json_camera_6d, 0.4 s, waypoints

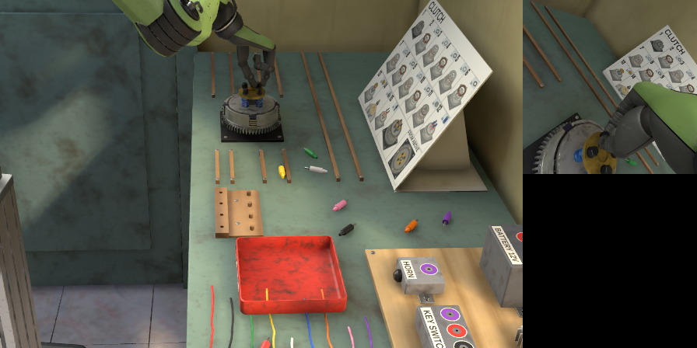R -6 -207 1672, 8 92 37, 93 -21 31, 0, tips 18 36 124, 16 57 125, 6 44 65, -10 41 57. Base. Camera 814, 3 -85 -53
{"arm": {"position": [-0.006, -0.207, 1.672], "rotation": [-0.369, -0.319, 0.873, 0.925, -0.212, 0.314], "gripper": 0.000, "thumb": [0.018, 0.036, 0.124], "index": [0.016, 0.057, 0.125], "middle": [0.006, 0.044, 0.065], "ring": [-0.010, 0.041, 0.057]}, "base": [0.000, 0.000, 0.000]}

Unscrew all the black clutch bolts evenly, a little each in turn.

{"arm": {"position": [-0.008, -0.207, 1.675], "rotation": [-0.796, 0.106, 0.596, 0.486, -0.475, 0.734], "gripper": 0.000, "thumb": [0.017, 0.045, 0.121], "index": [0.017, 0.051, 0.122], "middle": [0.006, 0.045, 0.063], "ring": [-0.010, 0.042, 0.056]}, "base": [0.000, 0.000, 0.000]}
